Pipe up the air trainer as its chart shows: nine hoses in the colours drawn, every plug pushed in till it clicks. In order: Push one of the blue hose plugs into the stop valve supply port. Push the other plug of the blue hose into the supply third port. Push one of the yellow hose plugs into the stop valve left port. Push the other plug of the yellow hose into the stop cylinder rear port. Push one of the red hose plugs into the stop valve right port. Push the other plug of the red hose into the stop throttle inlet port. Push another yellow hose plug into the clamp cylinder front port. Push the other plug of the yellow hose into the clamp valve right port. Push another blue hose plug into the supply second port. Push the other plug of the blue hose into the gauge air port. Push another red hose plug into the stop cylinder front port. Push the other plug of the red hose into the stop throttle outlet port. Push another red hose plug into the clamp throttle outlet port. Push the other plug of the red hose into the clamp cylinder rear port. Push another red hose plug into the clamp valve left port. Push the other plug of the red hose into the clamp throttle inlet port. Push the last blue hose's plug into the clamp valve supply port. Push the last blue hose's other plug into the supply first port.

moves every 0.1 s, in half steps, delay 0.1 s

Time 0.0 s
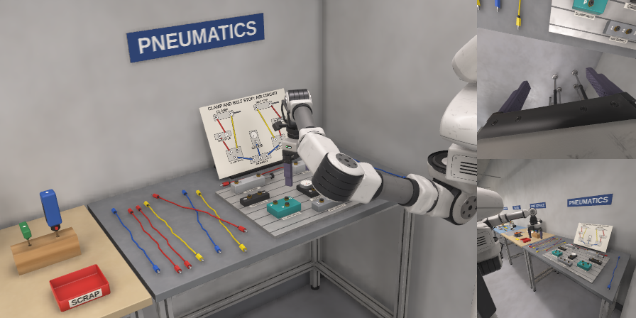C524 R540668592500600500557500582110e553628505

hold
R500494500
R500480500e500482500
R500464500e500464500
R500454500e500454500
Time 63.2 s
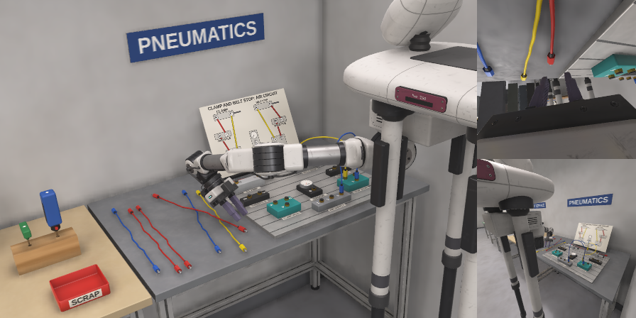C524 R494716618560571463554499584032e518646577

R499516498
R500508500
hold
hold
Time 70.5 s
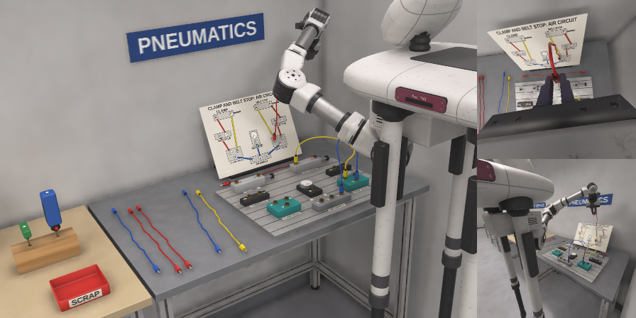C524 R555622737468584544581500559015e541609638

R605498580500522500500e561524591
R596502575500520500500e563514575
R588500567502518501500e563502558
R579498560502516501500e561500549
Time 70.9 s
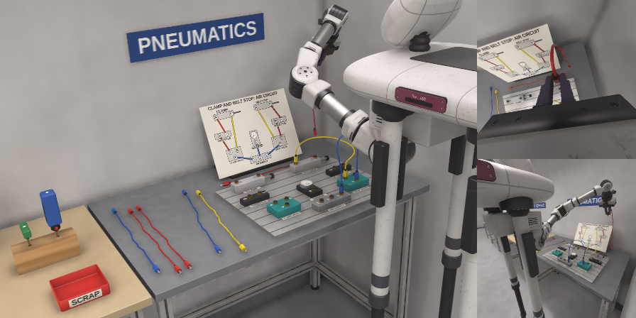C524 R574622751474584547588501547015e552612652

R570500556502514501500e557504542
R561508549502512501500
R551526541502510501500
R543540534502510501500
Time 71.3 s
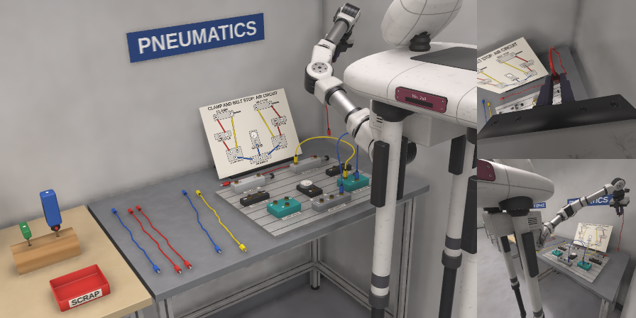C524 R591623765480584550593500537015e566613663

R534554528501508498500
R527554522501506498500
R515534512
R505512503
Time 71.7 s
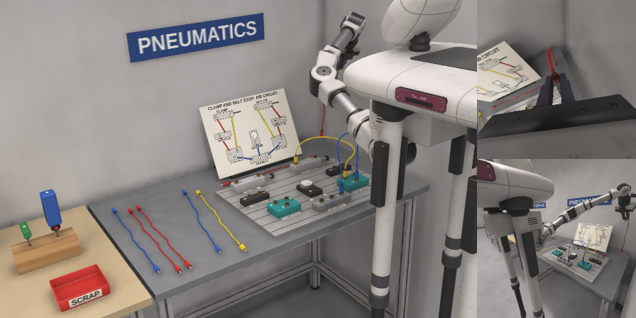C524 R598634770483584551595500532015e567618666

hold
hold
hold
hold
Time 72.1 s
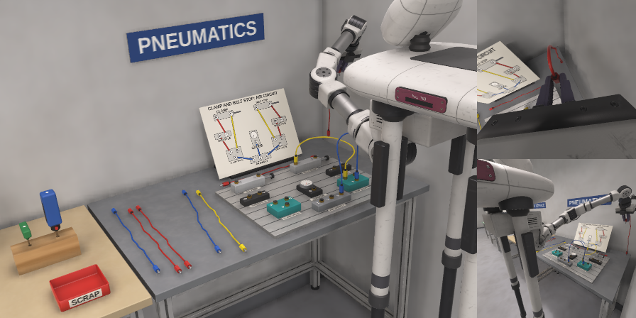C524 R598634770483584552595500532015e567618666

R508520477
R515540452500502500500
R515552421
R516554401498500499500e430522461
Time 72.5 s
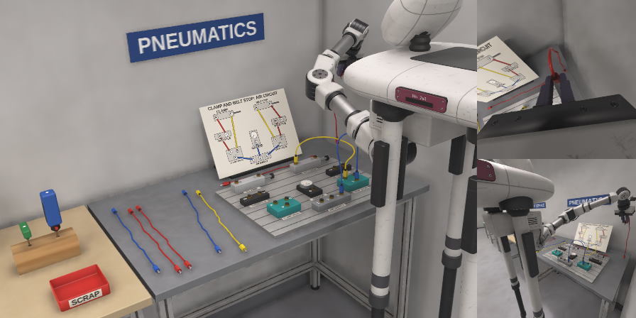C524 R600638766483583552595500531015e562620664

R518558395498494499500
R520564400500488500500
R520570400502474501500
R520572400503462503500
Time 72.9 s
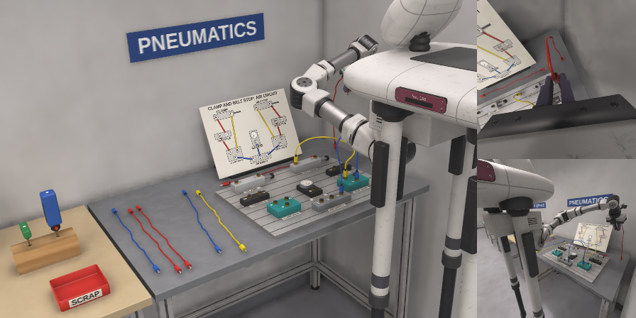C524 R603650745480583552594500535015e549623656

R518574401505450503500e506504508
R516574401507442506500e523500521
R511576404506434508500e543476526
R509578405506430508500e559458528
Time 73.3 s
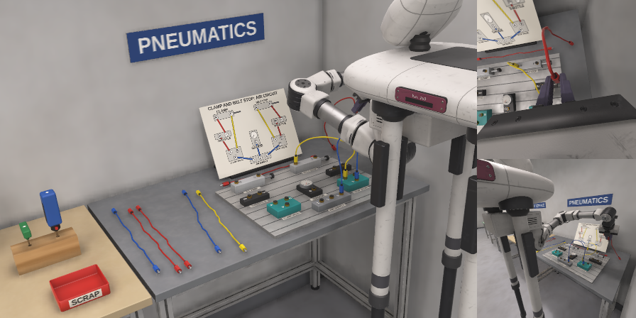C524 R608667722458579545573500568015e552622657

R504584408506428510500e563472535
R498590413504430509500e563484535
R486598420502436509500e547510533
R476602427500442508500e534518528
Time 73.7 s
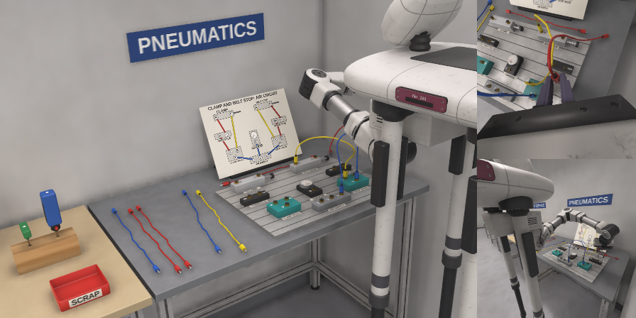C524 R608683705438575524536500593015e562618663

R471588445498452506500e520520520
R474566466501462502500
R478546482500478500500
R480532490500490500500
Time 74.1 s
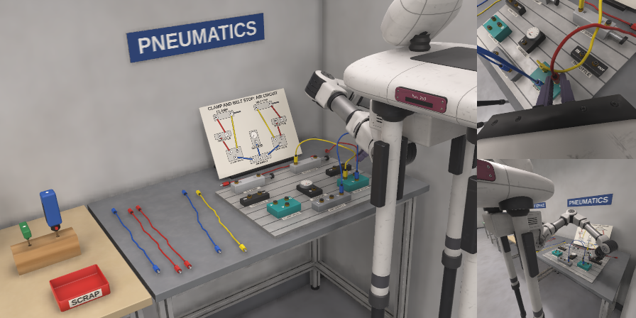C524 R603703693430571499499500600015e565624668

R488516497500496500500
R496504499
R500500500
hold
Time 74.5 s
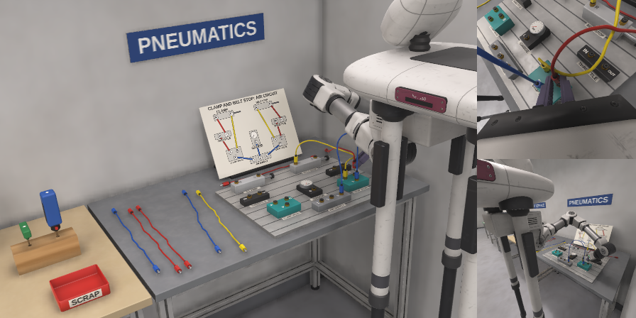C524 R600706692430571497496500600015e564625667

hold
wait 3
R502504501
R503510503
R503514503
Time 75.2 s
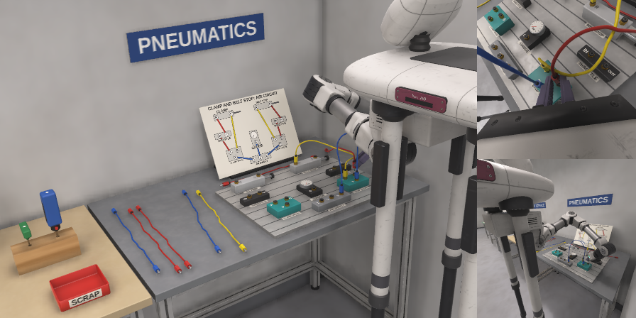C524 R601706692430571497496500600015e565625668

R500514500
R500514500e505500503
R500514500e510494503
R500510500e508494502
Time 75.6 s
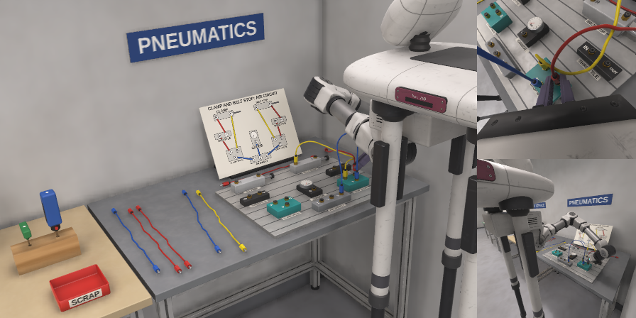C524 R601709692430571497496500600015e566627669

hold
hold
hold
hold
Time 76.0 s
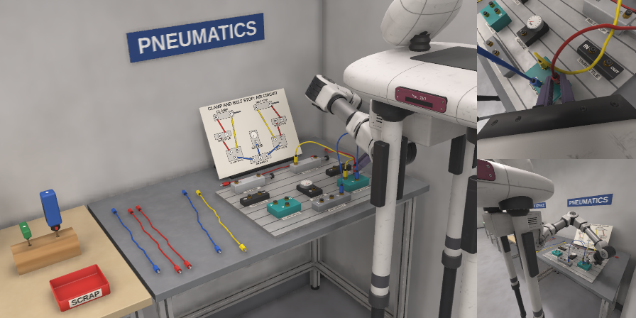C524 R601710692430571497496500600015e567626669

R500506500
R500510500
R500516500
R500522500
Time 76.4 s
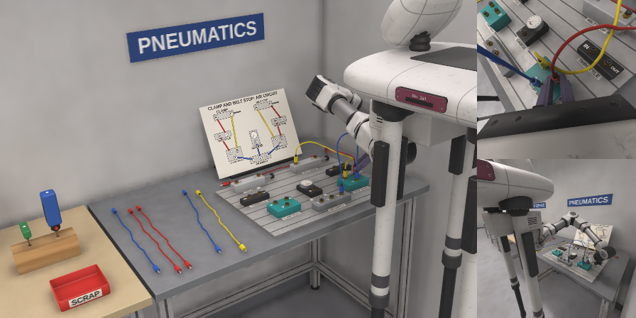C524 R601711692429570497496500600015e567626669

R500528500
R500528500
R500518500
R498510499
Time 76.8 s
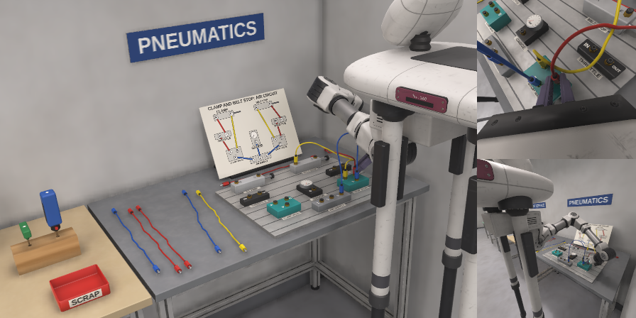C524 R601712692428569498496499600015e568627670

R498502499
R498498499
R500496500
hold
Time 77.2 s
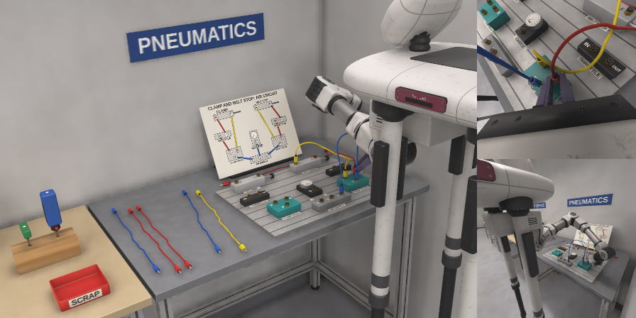C524 R601712692430571497496500600015e567627669

R500496500
hold
R500496500500500500517
R500498500
hold
R500500500
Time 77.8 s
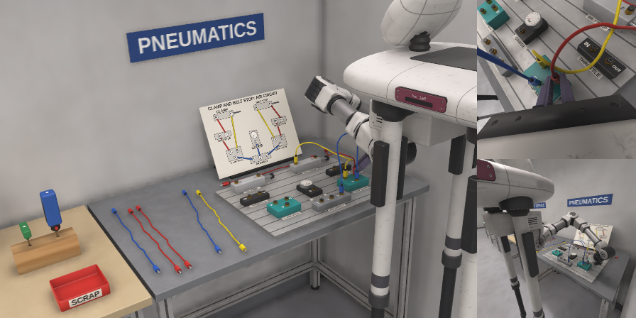C524 R601712692430572497496500600018e566626669

R502500501
R506496502
R512490501
R517480505501498498500
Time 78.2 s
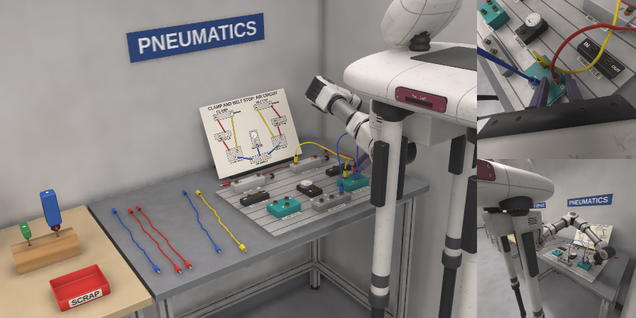C524 R601711693430572497496500600032e567626669

R521470514502494494500
R521460530502486486500
R514452547502476476500
R502450571505466464500
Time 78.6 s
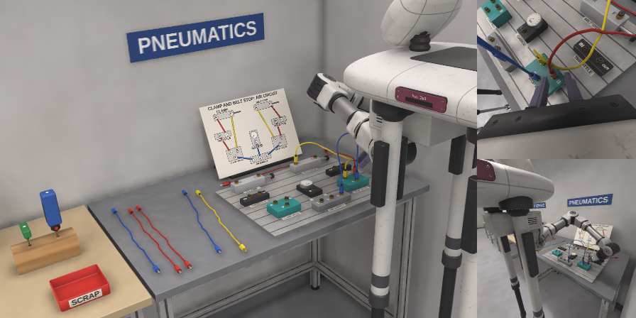C524 R606704697436576493489500599032e566623668

R490452591511456457500
R477462608517450451500
R471472618525446447500
R467482626530444448500
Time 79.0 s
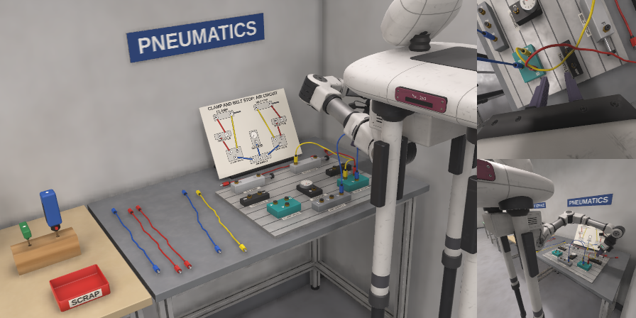C524 R603694717468594485457500590032e557626663

R466490628536442452500
R468502628541442455500
R467510626546442460500
R469524622550444466500
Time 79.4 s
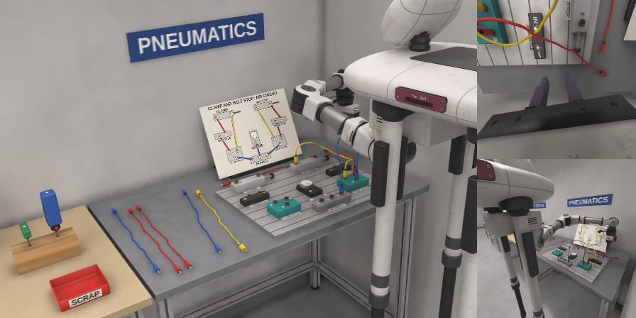C524 R596693744505600506423500564032e550635660

R471538616555444471500
R474554607556446476500
R476564597555448481500
R483572578549456488500
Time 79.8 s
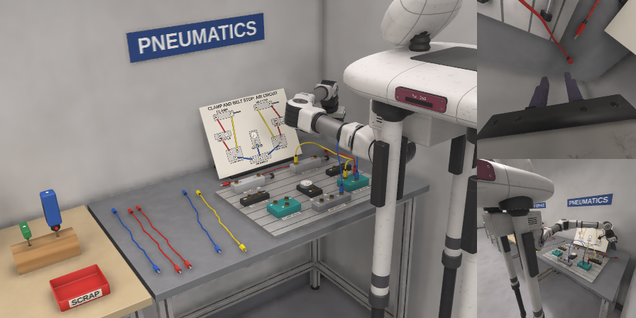C524 R590700765513590542405499532032e545643658

R490570560539464492500
R496560538528476495500
R500548525519486499500
R501532511510492501500
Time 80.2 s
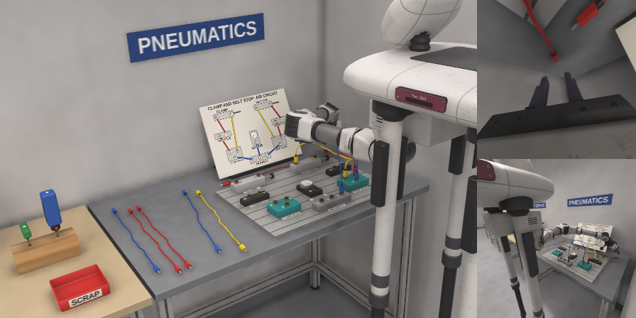C524 R586714779503573568400500504032e546655659

R503520503
hold
R500504500
hold
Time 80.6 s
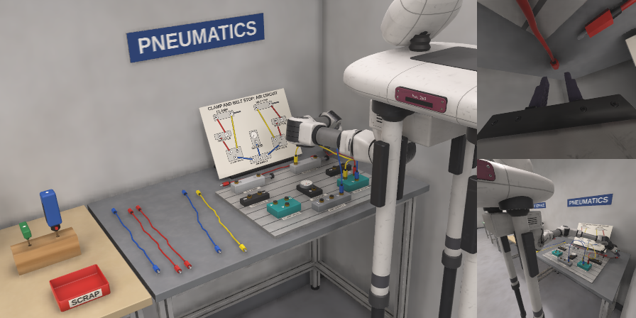C524 R586718780501571571400500502032e547657659

hold
hold
R499508502498502499500
R499516504496502501500
R499522504494502500500
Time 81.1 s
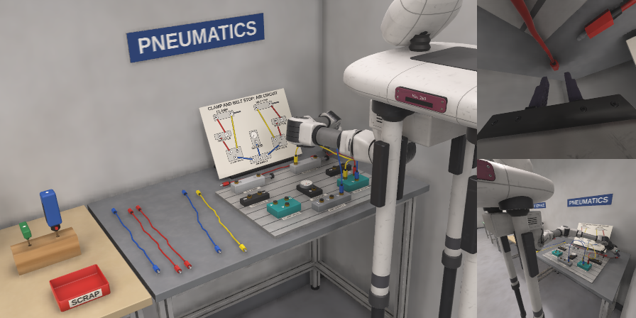C524 R586720781501572570400500503032e548657660

R499526504492502500500
R497524503
R499520502
R500514500
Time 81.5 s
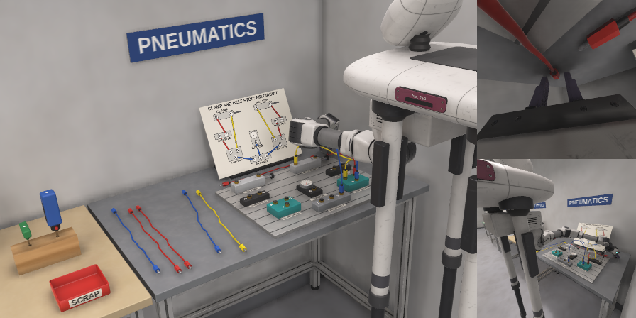C524 R585724781502574567400500503032e549659661

R501510498
R500506500
hold
hold
R500502500500500500469
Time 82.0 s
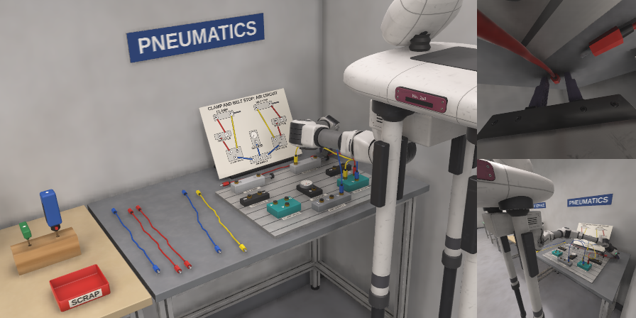C524 R585726781502574567400500503032e550660661

hold
hold
hold
hold
hold
